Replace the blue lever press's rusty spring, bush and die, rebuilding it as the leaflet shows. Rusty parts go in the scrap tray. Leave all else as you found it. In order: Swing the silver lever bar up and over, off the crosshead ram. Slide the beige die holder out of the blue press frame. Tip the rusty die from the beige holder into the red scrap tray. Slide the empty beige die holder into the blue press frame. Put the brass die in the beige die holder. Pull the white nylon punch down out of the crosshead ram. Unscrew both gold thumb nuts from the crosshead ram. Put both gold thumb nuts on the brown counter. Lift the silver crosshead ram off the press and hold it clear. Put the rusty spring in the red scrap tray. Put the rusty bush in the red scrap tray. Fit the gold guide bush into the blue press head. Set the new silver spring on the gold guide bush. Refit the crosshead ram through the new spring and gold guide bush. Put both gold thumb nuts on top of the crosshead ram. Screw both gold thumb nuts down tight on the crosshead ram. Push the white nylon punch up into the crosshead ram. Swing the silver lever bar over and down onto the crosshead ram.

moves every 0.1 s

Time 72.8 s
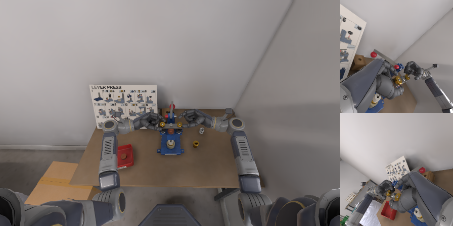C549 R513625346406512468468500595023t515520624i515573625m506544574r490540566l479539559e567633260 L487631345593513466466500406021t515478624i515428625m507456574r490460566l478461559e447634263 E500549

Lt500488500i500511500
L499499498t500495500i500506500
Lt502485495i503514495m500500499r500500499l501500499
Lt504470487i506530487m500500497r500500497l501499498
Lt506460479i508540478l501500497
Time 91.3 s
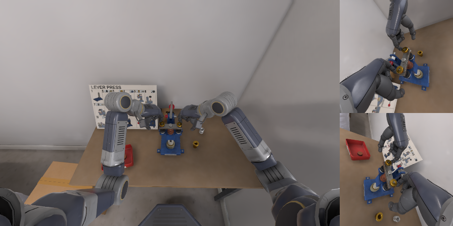C549 R517629343500600500424500565033t515514624i514582625m506544574r490540566l479539559e584617280 L479629343500600500423500437032t515485624i514420626m506457574r490460566l478461560e448630274 E500549

R484498490i501498500 L498499482
R487499485 L505499482
R492499481i502494500 L513500483i502500500
R499499482 L519500486
R507500486 L520501493i502495500
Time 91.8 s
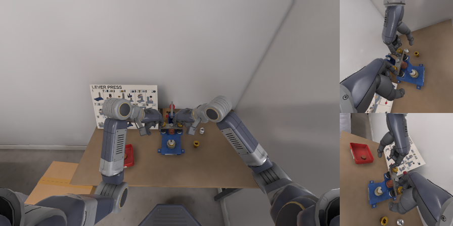C549 R512629337500600500424500565032t515514624i515579625m506544574r490540566l479539559e583620279 L481628336500600501423500436029t515485624i515426625m506457574r490460566l478461560e449632270 E500549

R513500493i500500501 L516501503i501493500
R516500501i500501500 L510500511
R514500508 L502499514i499500500
R513500514 L494499516
R510500518i497503500 L487500516
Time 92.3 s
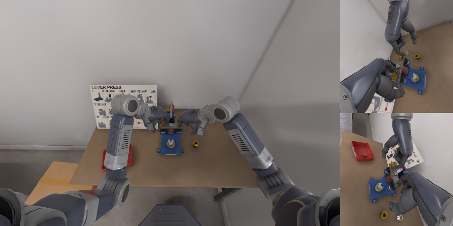C549 R518629338500600500423499564029t515514624i517573625m506544574r490540566l479539559e584620277 L485628341500600500422500437033t515485624i516418625m506457574r490460566l478461560e449630275 E500549

R503501520i497507500 L482500513i498503500
R493501515i497509500 L481500506i498506500
R486499506i499506500e498493512 L483500496i499507500
R484498497i500501500 L489499487i500504500
R484498489i501498500 L497498482i501500500
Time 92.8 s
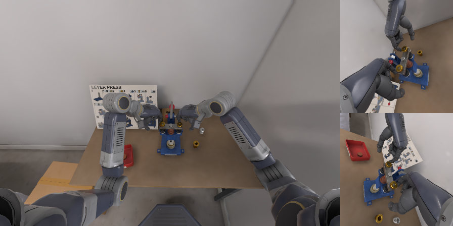C549 R515629343500600500424500565034t515514624i513582625m506544574r490540566l479539559e584617281 L478628342500600500423500437031t515485624i514422625m506457574r490460566l478461560e448630273 E500549

R487499484 L505499481
R491500481i502495501 L513500483
R499500482i502494501 L518500486i502497500
R507499486 L520500494i502494501
R513499494i500499500 L517500503i501493501
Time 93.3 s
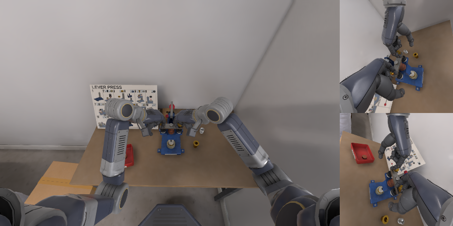C549 R512629336500600500424500565032t515514624i515579626m506544574r490540566l479539559e583620278 L483628336500600500423500436030t515485624i516424625m506457574r490460566l478461560e449632270 E500549

R516500501i499501499 L510500511i500494500
R515500507 L501500514i499499500
R513500514 L494499516i499501500
R509500519i498504500 L488500515i499503500
R502501520i498508501 L483500513i498504499
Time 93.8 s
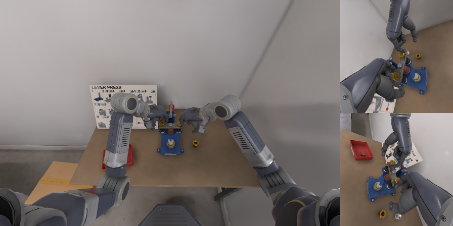C549 R519628339500600500424499565029t515514624i516573625m506544574r490540566l479539559e584619278 L485628342500600500422500437033t515485624i516416626m506457574r490460566l478461560e448630276 E500549

R497501514i498509501 L483500508i498506499
R495499505 Li499507499
Ri500501500 Li500503500
Ri501498500 Li501500501
R501500498 Li501498501
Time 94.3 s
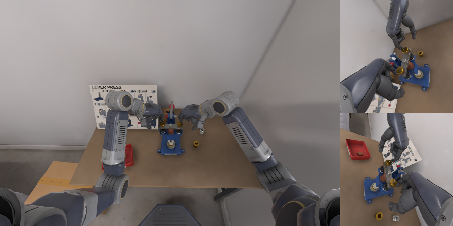C549 R519628343500600500424500565033t515514624i514582626m506544574r490540566l479539559e585618280 L480628344500600500423500437031t515485624i515422625m506457574r490460566l478461560e448629276 E500549

hold
Ri501497500
L500500500
R500500499 L500500499e504499500
hold
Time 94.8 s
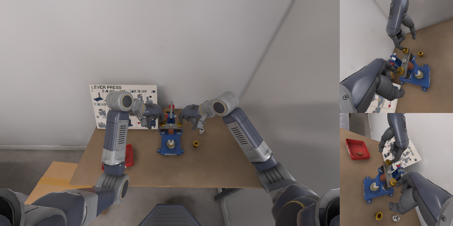C549 R519629343500600500424500565032t515514624i515579626m506544574r490540566l479539559e584618279 L480628344500600500423500437031t515485624i515421626m506457574r490460566l478461560e448629276 E500549

hold
hold
R493499499 L495500495
R486499499e498496509 L491499491
R482499494 L494499486
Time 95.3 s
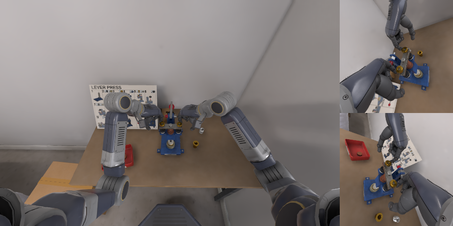C549 R517629343500600500424500565032t515514624i515578625m506544574r490540566l479539559e584617281 L479628343499600500423500437032t515485624i515419626m506457574r490460566l478461560e448630274 E500549

R482499486 L500500482
R486499480i502499500 L508500480i501504500
R493499478 L515499480
R504499482i501497499 L521500485i503500500
R512499489i500499500 L521501497
